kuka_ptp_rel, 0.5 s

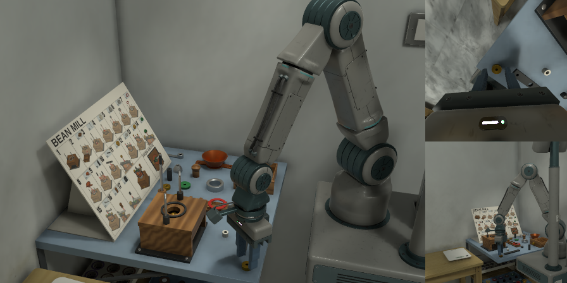R joints -38 18 8 135 -6 27 6, 306 248 33, 0 0 -100, 71 -70 0, 39. Torso joints 432. Camera 169 1090 767, 23 -86 -46, -97 -26 1

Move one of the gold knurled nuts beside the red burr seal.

PTP_REL {A1 -0.38, A2 2.45, A3 -0.72, A4 0.65, A5 -0.92, A6 -3.09, A7 0.56}
